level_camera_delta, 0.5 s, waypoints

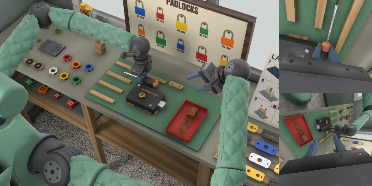R 146 1084 951, -62 68 38, -57 -73 37, 50. L -65 1323 1202, 0 100 0, 52 0 85, 26. Camera 1361, -5 76 64, 100 6 0

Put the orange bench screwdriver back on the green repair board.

R571489429500500500500 L501509500500500500474
